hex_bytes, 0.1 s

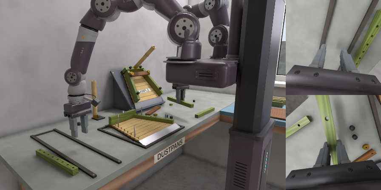R 230 283 1205, 0 100 0, -88 0 -47, 21. L -253 305 753, 0 100 1, -56 1 -83, 39. Base. Camera 388, 0 20 98, 100 0 0

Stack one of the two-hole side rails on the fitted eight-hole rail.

81C9267EE7FB7FC70CFF57DC92080E8157EF829958800800800
